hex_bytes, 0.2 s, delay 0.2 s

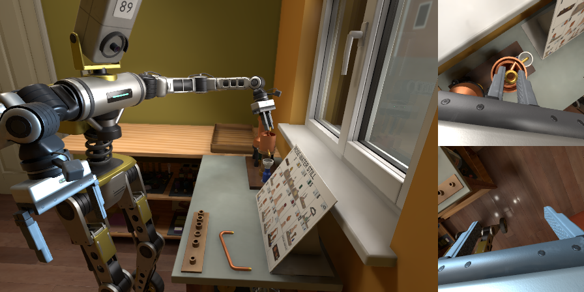R -261 316 368, 19 98 -7, -34 0 -94, 110. L 233 316 1072, 28 90 -32, -75 0 -67, 20. Base. Camera 579, 1 36 93, 100 -2 0

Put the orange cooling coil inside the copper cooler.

8008008008008008000007FA7FF80B80C7FF8069F7800800800
